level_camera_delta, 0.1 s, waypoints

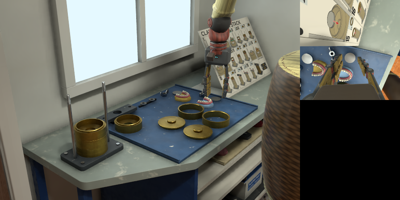R 250 521 1323, 0 100 0, 90 0 -44, 54. Base. Camera 568, -1 38 92, 100 3 0

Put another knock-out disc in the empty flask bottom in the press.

R500509501500500501500 B500500500
